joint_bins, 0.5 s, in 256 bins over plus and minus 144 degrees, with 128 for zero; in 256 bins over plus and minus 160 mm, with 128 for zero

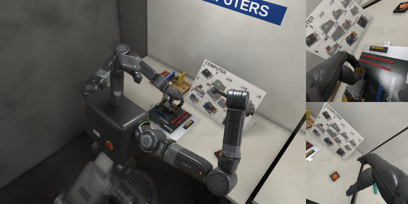R joints 147 86 -83 107 97 -108 22, 341 -443 334, 0 0 -100, 100 0 0, 96, tips 15 -12 123, 21 106 124, 4 106 125, -13 107 122, -28 104 102. L joints 110 22 -102 115 64 -59 65, 438 -47 67, 0 1 -100, -78 63 1, 18, tips 16 -31 124, 23 -63 125, 6 -64 124, -10 -42 56, -22 -41 51. Torso joints 202. Base. Camera -424 -666 1110, 53 49 -69, 69 -72 1

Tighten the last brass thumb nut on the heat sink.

128 128 128 128 128 128 128 255 128 128 128 128 128 128 128 128 128 128 128 128 128 128 128 122 130 133 117 159 134 67 8 126 128 128 128 128 128 128 128 128 128 128 128 128 128 128 128 128 128 128
